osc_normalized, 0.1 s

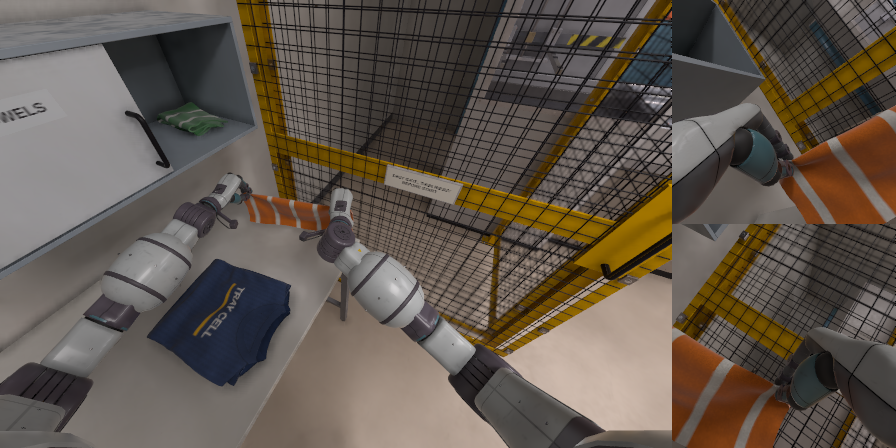R 755 -25 196, 68 -13 -72, 71 -14 69, 0, tips 21 44 154, 30 63 155, 6 63 155. L 830 337 198, 68 -13 -72, -71 14 -69, 0, tips 22 -44 154, 30 -63 155, 5 -61 153. Base. Head 0 46. Camera 117 0 763, 69 0 -72, 0 -100 0

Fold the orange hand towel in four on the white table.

[0.023, -0.015, -0.031, 0.008, 0.005, -0.035, 1.00, 0.000, 0.000, 0.000, 0.000, 0.000, 0.000, 0.000, 0.000, 0.000, 0.078, -0.032, -0.032, 0.001, 0.004, -0.035, 1.00, 0.000, 0.000, 0.000, 0.000, 0.000, 0.000, 0.000, 0.000, 0.000, 0.000, 0.000, 0.000, 0.000, 0.000]
